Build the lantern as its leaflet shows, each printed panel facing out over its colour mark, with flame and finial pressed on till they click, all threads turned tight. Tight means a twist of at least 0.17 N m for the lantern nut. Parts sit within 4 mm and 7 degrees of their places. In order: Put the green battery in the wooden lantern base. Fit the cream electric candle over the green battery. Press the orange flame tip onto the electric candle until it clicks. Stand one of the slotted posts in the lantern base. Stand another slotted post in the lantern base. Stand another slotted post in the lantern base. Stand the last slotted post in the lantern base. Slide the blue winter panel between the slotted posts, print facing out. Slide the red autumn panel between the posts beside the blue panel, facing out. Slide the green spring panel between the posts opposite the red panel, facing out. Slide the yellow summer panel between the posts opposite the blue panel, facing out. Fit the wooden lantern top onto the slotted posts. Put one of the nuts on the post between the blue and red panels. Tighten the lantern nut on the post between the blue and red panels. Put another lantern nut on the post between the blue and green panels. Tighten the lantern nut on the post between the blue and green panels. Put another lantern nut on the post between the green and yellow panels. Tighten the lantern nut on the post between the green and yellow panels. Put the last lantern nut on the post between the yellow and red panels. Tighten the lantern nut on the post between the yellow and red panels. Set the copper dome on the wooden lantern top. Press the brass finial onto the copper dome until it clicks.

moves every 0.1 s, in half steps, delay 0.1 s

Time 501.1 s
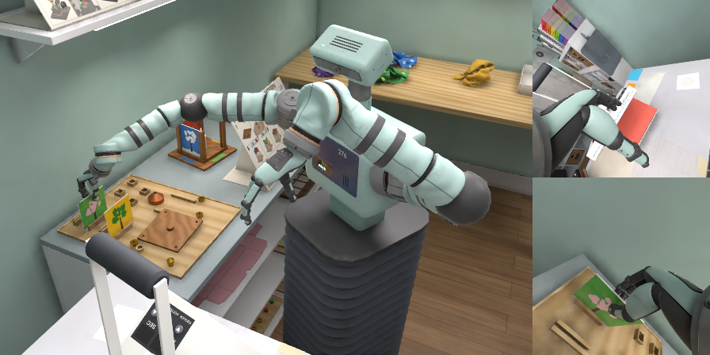C532 R360725574500600500410500544010t513528604i520550605m506551605e444659599 L499627429500600500584500554080t513510603i518411604m503410605e582619426

Ri500495500m500496500
Ri500495500m500496500
Rt500503501i500495500m500495501
hold
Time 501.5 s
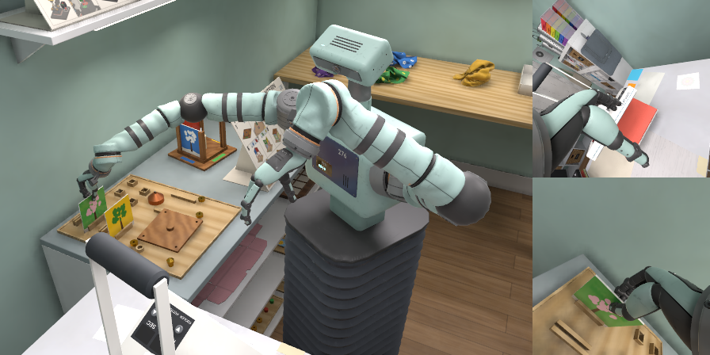C532 R360725574500600500410500544002t513530604i520545606m506546605e444659599 L499627429500600500584500555080t513510603i518411604m503410605e582619426

Rt500504500i500499499m500496500
Rt500504498i499496498m499498498
Rt501509496i498494497m499496496
Rt501513495i497492497m499494496
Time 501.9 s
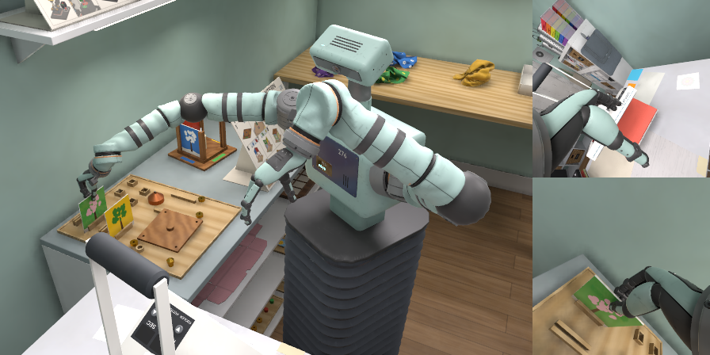C532 R360725574500600500410500544000t513531605i521544605m505544606e444659599 L499627429500600500584500555080t513510603i518411604m503410605e582619426

R503492500
R504486501
R504480501
R504478501
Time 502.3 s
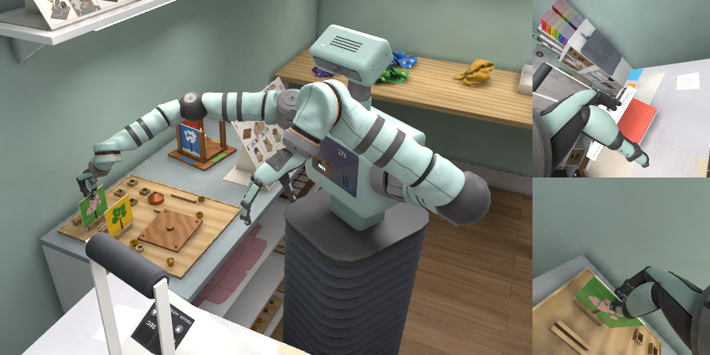C532 R360724574500600500410500544000t512532604i519543605m505543605e444658600 L499627429500600500584500554080t513510603i518411604m503410605e582619426

R503470500
R502466501
R503476503
R504490501
